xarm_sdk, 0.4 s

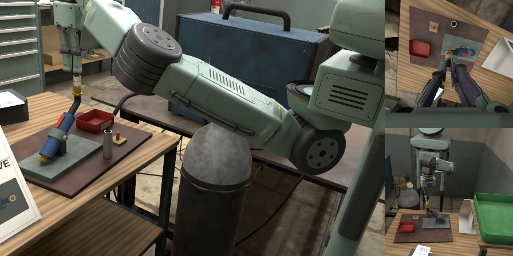R 791 101 250, 0 0 -100, -39 92 0, 9. Camera 126 675 502, 43 -80 -42, -84 -52 12
arm.set_servo_cartesian([791.1, 101.1, 250.2, -179.9, -0.1, -157.0])
arm.set_gripper_position(61)

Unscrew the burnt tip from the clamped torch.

arm.set_servo_cartesian([785.7, 104.6, 251.3, -179.8, -0.1, -102.5])
arm.set_gripper_position(43)
